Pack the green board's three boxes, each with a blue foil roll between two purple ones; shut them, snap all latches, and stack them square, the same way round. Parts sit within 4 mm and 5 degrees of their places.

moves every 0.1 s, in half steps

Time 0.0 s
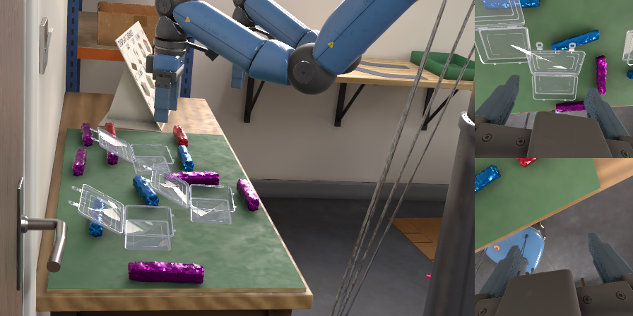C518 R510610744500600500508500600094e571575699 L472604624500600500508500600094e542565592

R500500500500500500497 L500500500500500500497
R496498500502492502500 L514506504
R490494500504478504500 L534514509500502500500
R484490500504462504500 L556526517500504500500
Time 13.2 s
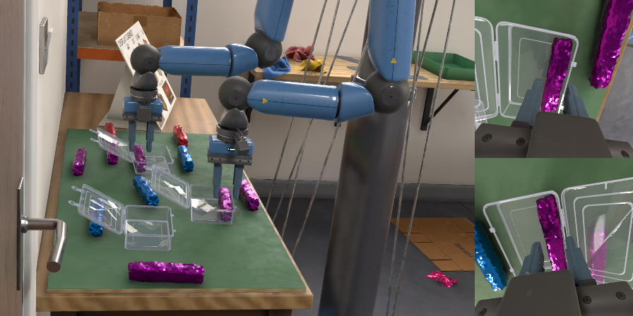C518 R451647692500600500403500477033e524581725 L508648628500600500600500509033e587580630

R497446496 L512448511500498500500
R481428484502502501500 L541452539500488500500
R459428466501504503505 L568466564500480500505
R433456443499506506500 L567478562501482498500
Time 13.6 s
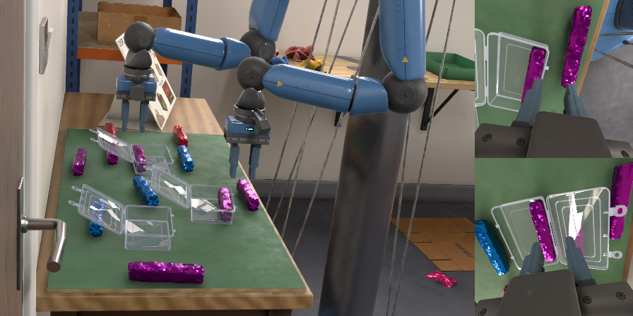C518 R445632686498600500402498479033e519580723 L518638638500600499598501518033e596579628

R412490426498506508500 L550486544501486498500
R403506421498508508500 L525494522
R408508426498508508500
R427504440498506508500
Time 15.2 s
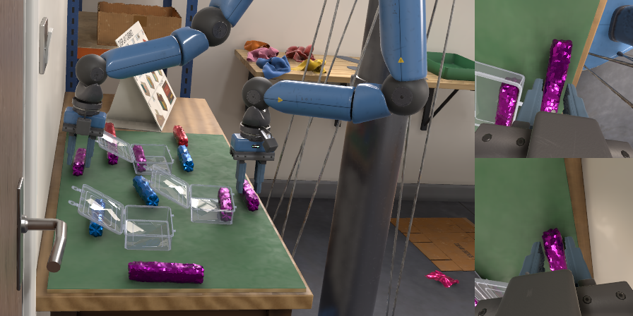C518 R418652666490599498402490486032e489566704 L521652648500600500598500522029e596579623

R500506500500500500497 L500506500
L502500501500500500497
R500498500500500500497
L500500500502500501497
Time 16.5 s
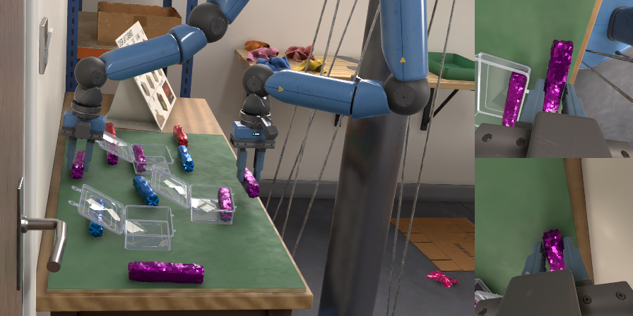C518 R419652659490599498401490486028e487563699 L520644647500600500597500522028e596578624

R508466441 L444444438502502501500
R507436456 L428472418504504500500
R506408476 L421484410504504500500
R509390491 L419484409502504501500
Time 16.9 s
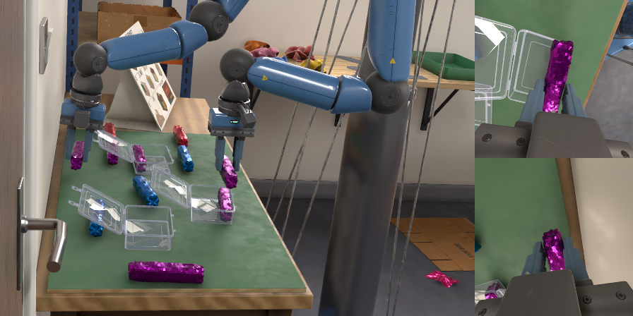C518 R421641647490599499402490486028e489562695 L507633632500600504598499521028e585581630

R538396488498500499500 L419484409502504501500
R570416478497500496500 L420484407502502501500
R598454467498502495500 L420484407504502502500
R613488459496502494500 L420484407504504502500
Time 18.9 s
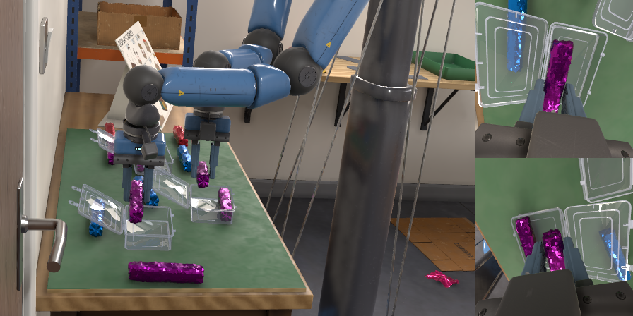C518 R495635620501599490400500491028e522576701 L464636583498599510599500515028e537571612

L499514515
L498528530
L499528524
L499520506
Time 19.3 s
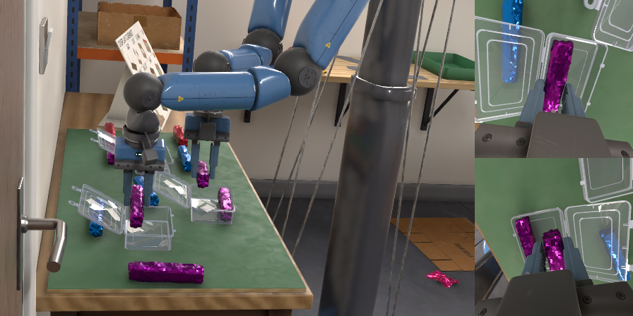C518 R495635620501599490400500491028e522576701 L464640587499599510599500515028e537571613

L500518496
L500518491
L499518493498500499500
L498516499496500500500
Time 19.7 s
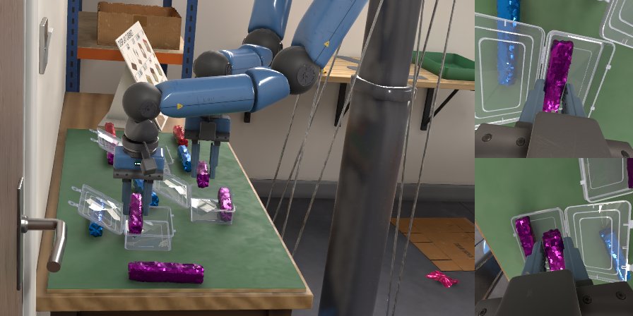C518 R495635620501599490400500491028e522576701 L464645586499600510599500515028e536570613

L495512504489500499500
L497510505484500496505
L498506504487500498500
L499504502
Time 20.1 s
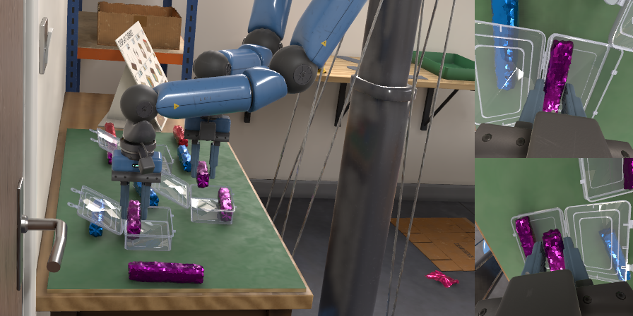C518 R494635620501599490400500491028e522576701 L463648587500600501599500514028e535571615

hold
hold
hold
hold
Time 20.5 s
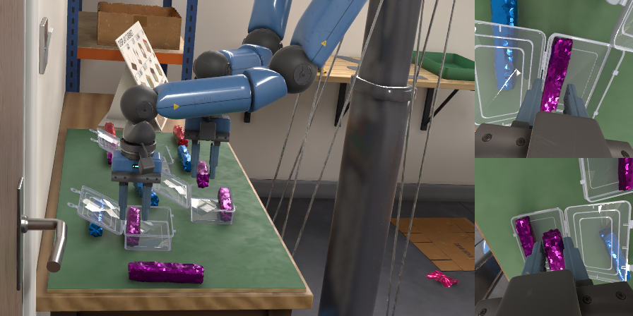C518 R495635620501599490400500491028e522576701 L463648587500600501599500514033e535571615

hold
L502494501
L502476501
R501502498 L505458496498494499500
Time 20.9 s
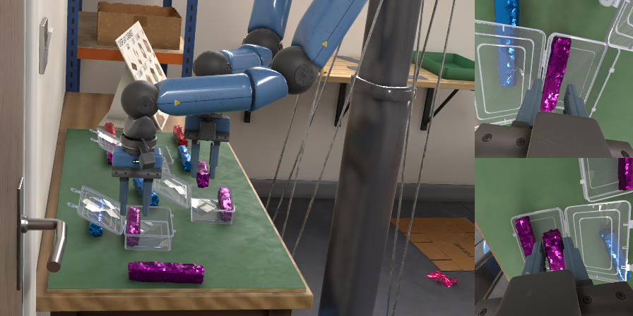C518 R494635620501599490400500491028e522576701 L463644587500600500599500515033e536571615

R501514485 L517462471498470499500
R501526471 L534476443500446500505
R502526479 L544486428502432501500
R501522494 L548492424500426500500
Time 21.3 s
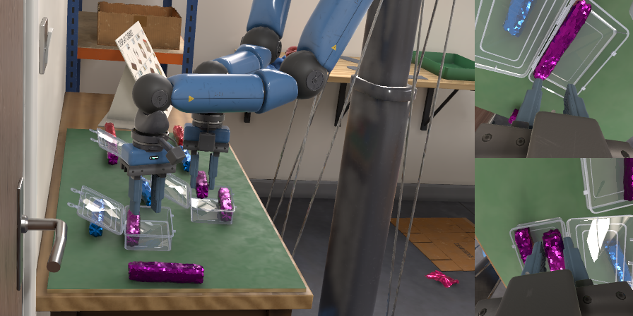C518 R495640616501599490400500491028e521574697 L471639574500600500583500555033e540572612

R500520504 L548492424500426500500
R499518511 L546492427500428500500
R498518508501500498500 L546492427500426500500
R496516503504500500500 L546492425498426499500
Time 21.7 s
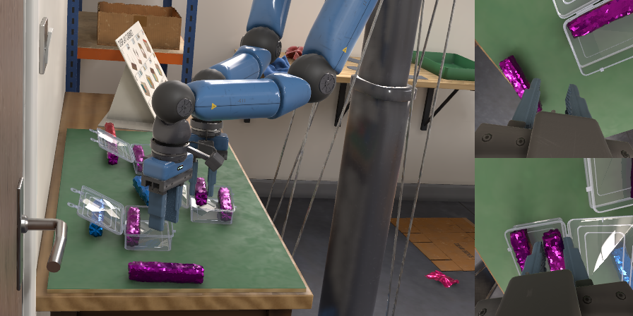C518 R494644617501600491400500491028e521575697 L482638557499600501540500592038e544573607

R496516495513500502500 L545492426499428497500
R497518492515500501505 L542494432501434498500
R498512495511500501500 L532496447500450500500
R500506500506500501500 L521496464500466500500
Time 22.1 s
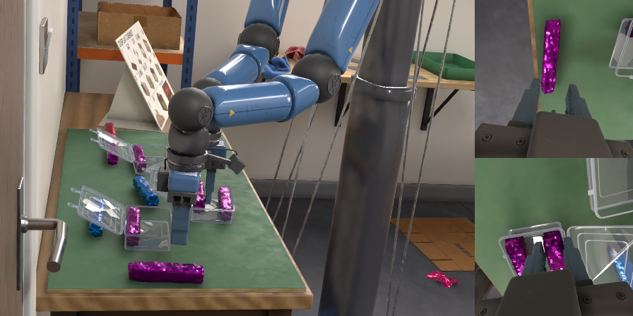C518 R494648616500600500400500491028e519572691 L489637544500600501496499600038e546571601

L511496483498482499500
hold
hold
L502500501500500500500
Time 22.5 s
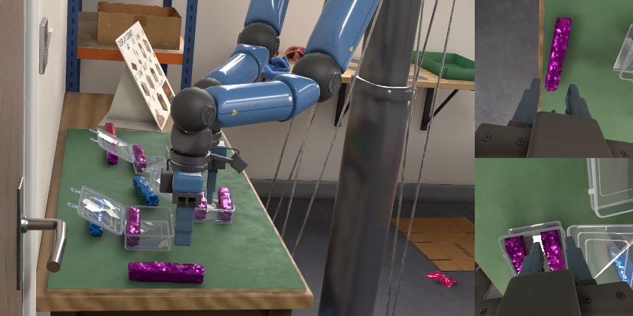C518 R494648616500600500400500491033e519571690 L490636543500600500491500600038e546571600

hold
R501496498 L500500500
R500474500
R499456511
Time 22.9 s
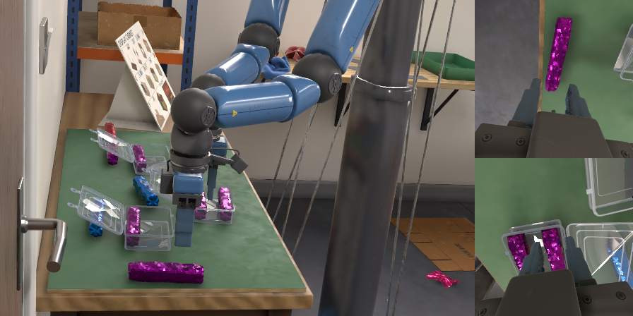C518 R494644616500600500400500491033e519571690 L490637542500600500491500600038e546571600

R491462547500498500500
R484478588500496500505
R482490610500496500500
R481494616500496500500
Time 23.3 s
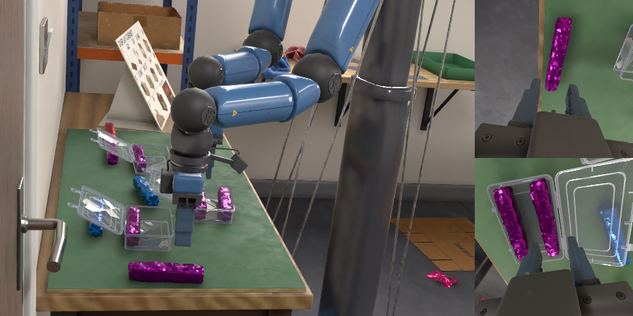C518 R491639632500600500401500489038e522578706 L490637543500600500491500600038e546571600

R481496616500494500500
R481496616502494501500
R482496614502494501500
R482496614502494501500
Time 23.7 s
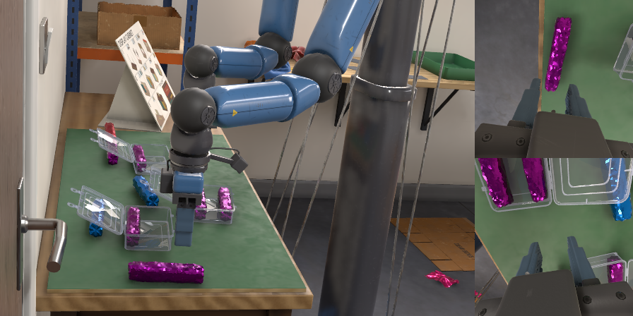C518 R486638661500600499401500484038e530581725 L490637543500600500491500600038e546571600

R481496616502496501500
R481496616500496500500
R481496616500494500500
R481496616502494501500
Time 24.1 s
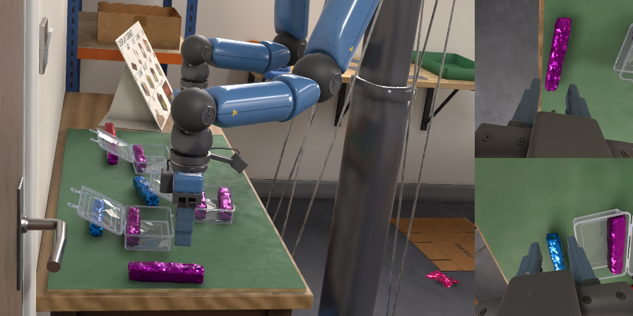C518 R482637686500600499402500480038e542580737 L490636543500600500491500600038e546571600

R482498610502494501500
R483498604502496501500
R487498583502496501500
R490498558
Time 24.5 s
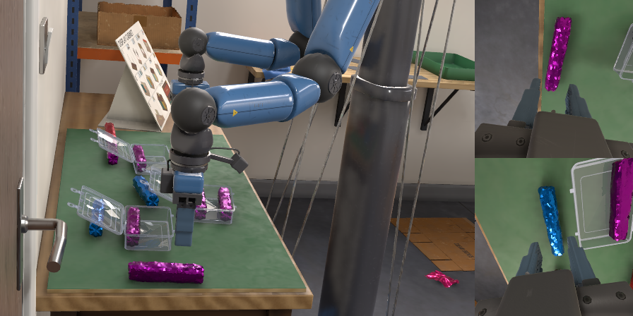C518 R479636706500600499403500477038e552579738 L490636543500600500491500600038e546571600

R493500530
R497500510
hold
R500500500502500501500
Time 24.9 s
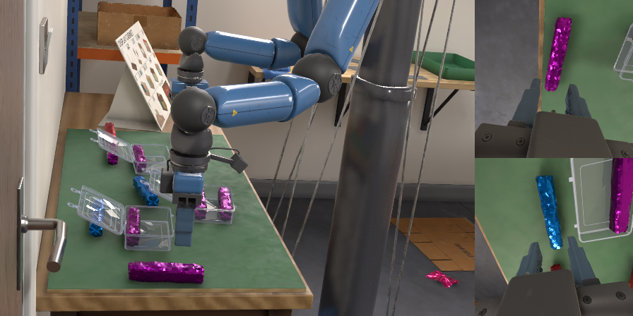C518 R478636709500600499403500477038e553578737 L490637543500600500491500600038e546571600

hold
R501502498
R502516492
R504532484500502500497
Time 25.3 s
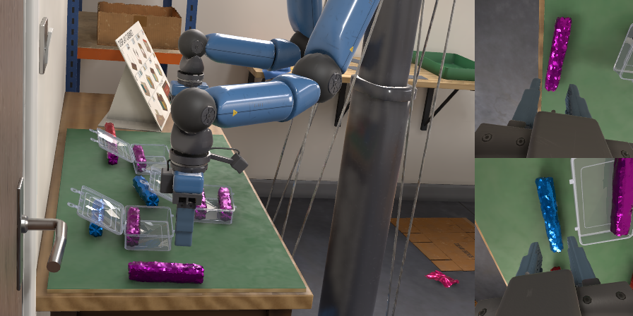C518 R479639707500600500403500477038e553578737 L490636543500600500491500600038e546571600

R506548476
R507558474500502500500
R505552482
R501536494500502500497
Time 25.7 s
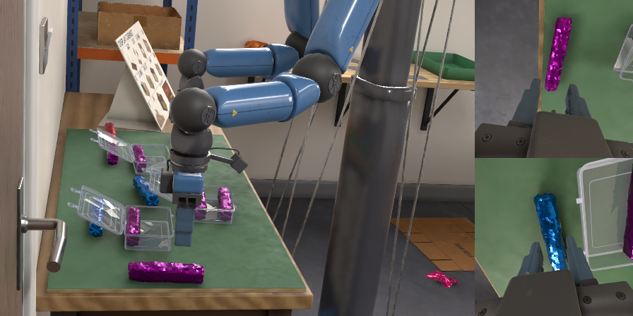C518 R480650703500600501402500479032e550579738 L490637543500600500491500600038e546571600

R501518498
R500506500500500500497
hold
R500498500500500500497
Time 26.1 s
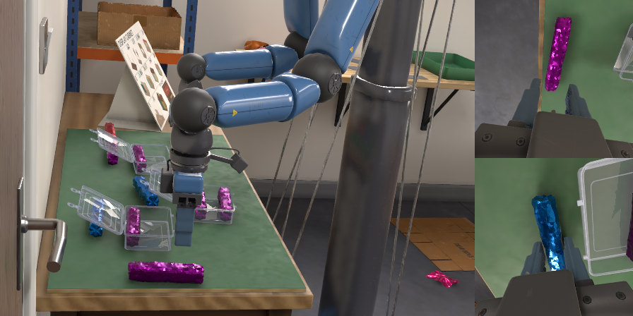C518 R479652703500600501402500479028e550579738 L490636543500600500491500600038e546571600

hold
R500498500500500500497
hold
R500500500499500502497
hold
R502494501
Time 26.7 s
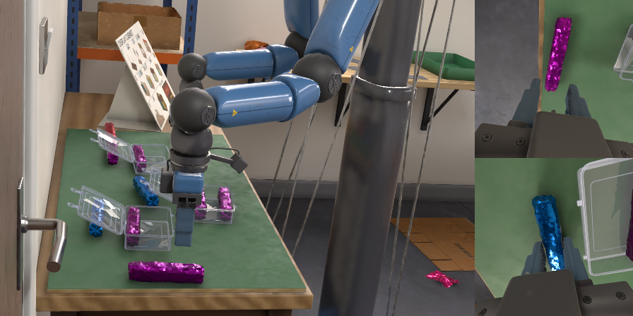C518 R479652703500600500402500479028e550579738 L490636543500600500491500600038e546571600

R501472498
R503452490
R514456451498502499500
R527470408496504498500
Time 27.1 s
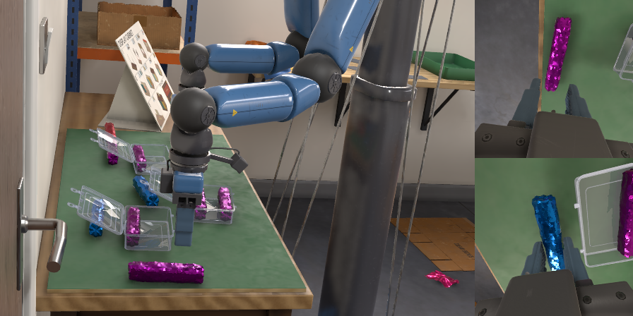C518 R480645701499600500402499480028e550579739 L490636543500600500491500600038e546571600

R533480389495506497500
R534486381494506499500
R534486381494506499500
R534486381494506499500
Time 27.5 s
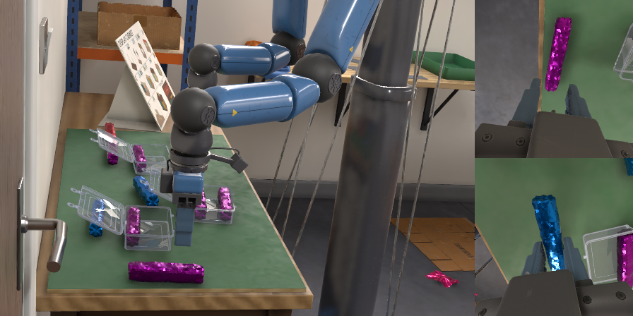C518 R488640673500600496401499484028e539581737 L490636543500600500491500600038e546571600

R534486381494506499500
R536486381493506496500
R535486383493506496500
R533488389495506497500
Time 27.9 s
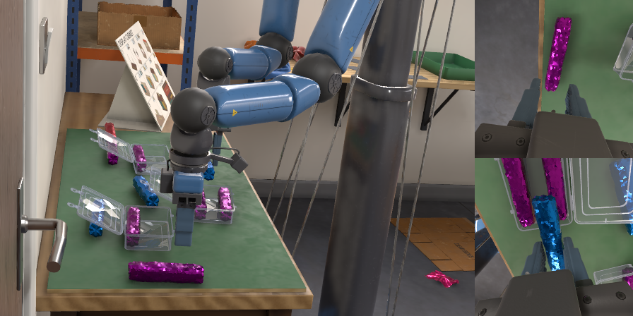C518 R496637647501600492401500489028e530581724 L490636543500600500491500600038e546571600

R525490412496506500500
R519492438496504500500
R509496469
hold
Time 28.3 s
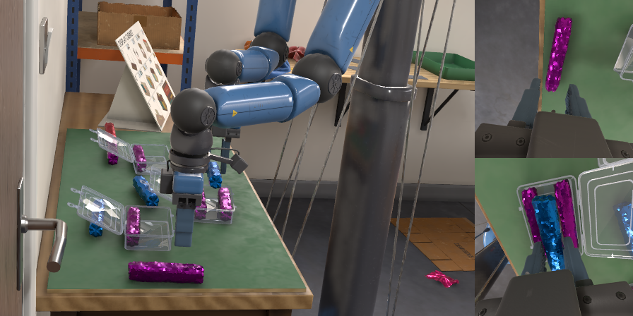C518 R500636632500600490400500491028e527580714 L490637542500600500491500600038e546571600

hold
hold
R500498500
hold
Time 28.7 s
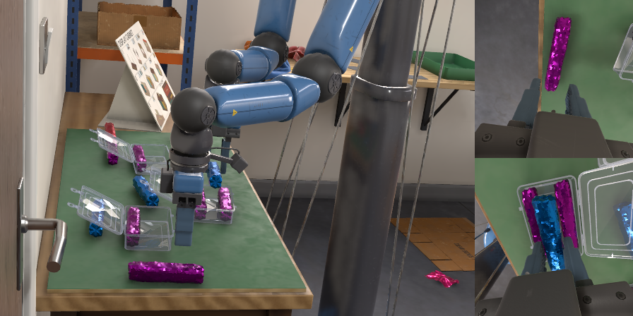C518 R500636632501599490400500492028e527580714 L490636543500600500491500600038e546571600

R500508491 L496508500
R499522475 L487524500
R500528473 L479540498500500500497
R500526487 L472554497
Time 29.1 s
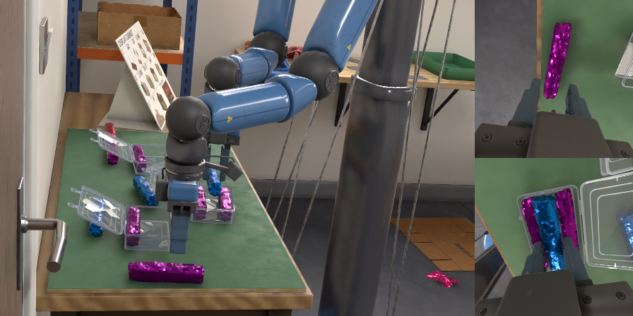C518 R500639629501599490400500491028e526579710 L489640543500600500491500600038e543569598

R498522499 L476556499
R499518506 L488546501
R500518509 L497526501499500502497
R502516505503500499500 L500508500499500502497
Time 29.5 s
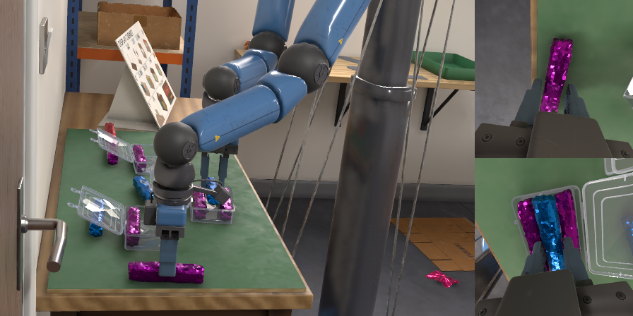C518 R500645629501599490400500491028e526579710 L484652542500600500491500600034e538566595

R502514501509500500500 L500500500
R500512496515500501500 L502500501500500500497
R499510493513500500505
R500506496508500502500 L501500498500500500497
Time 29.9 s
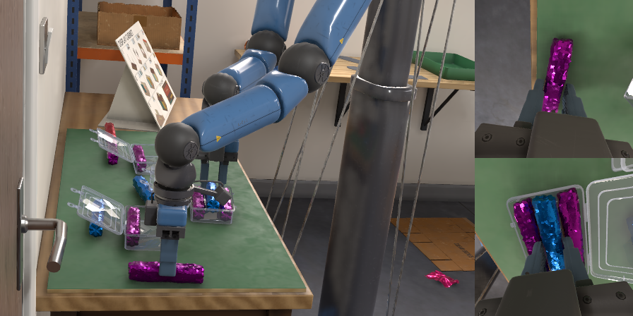C518 R500647628501600498400500492028e524577704 L485652542500600500491500600029e539566595

R502502501 L500500500
R502500501 L500500500500500500497
L500500500500500500497
L500500500500500500497
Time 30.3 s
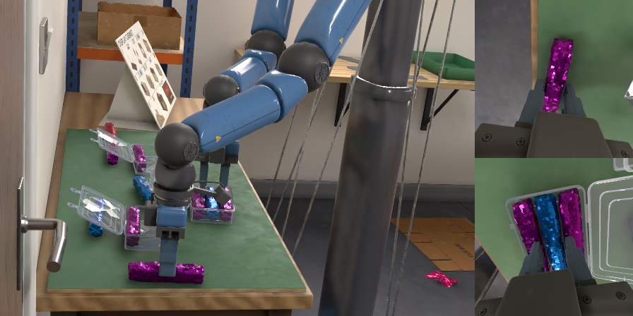C518 R500648628500600500400500492033e524577704 L485652542500600500491500600028e538565594

L500486500
L500464500500500500497
R499486502 L496454516500516500500
R501460503 L493460544502544501500
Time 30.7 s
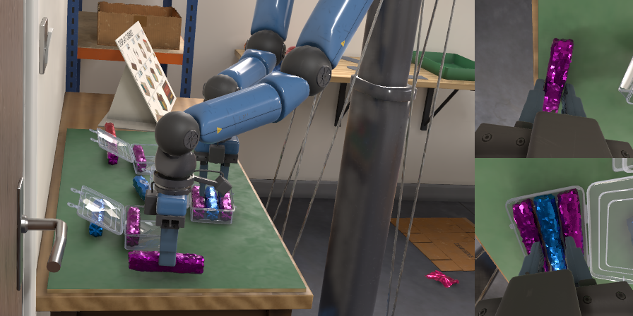C518 R500648628500600500400500492033e524577704 L484647542500600500493500600028e541568597

R502444501 L492472563504562500500
R502444501 L490480571506570501500
R500458500 L487484574505574503500
R500482500 L488488572504576505500
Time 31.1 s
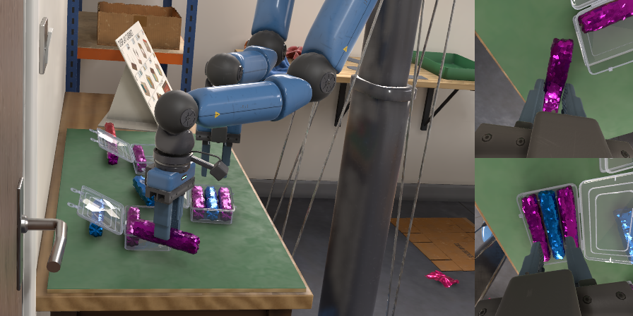C518 R500636628500600500400500492033e525577705 L482641559499600504547497588028e544572606

L489488573504576505500
R500500500 L489486573506574505500
L490486571506572505500
L489488569504570506500
